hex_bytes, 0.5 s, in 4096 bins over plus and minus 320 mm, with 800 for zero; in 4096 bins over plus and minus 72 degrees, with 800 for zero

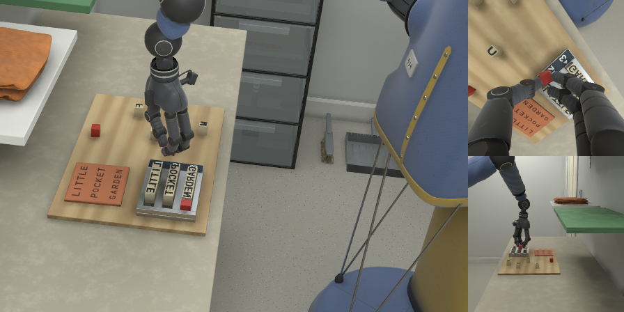R -58 1052 1409, 7 100 0, 64 -4 -77, 12, tips 0 -18 176, 15 19 178, -15 13 176. Base. Camera 1148, 5 61 79, 100 -9 0

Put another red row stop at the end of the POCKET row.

623A3D81A78385F662FF3800800800800800800800800800800800800
